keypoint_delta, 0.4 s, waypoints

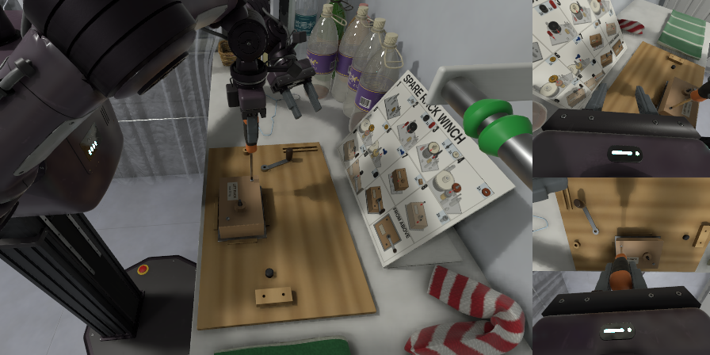R -33 400 526, -1 100 1, 19 1 -98, 29. L 103 413 634, 42 60 -68, -85 0 -52, 52. Base. Camera 626, 0 72 69, 100 0 0

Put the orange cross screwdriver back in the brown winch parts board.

R502490499505501471496501529 L500500500 B500500500
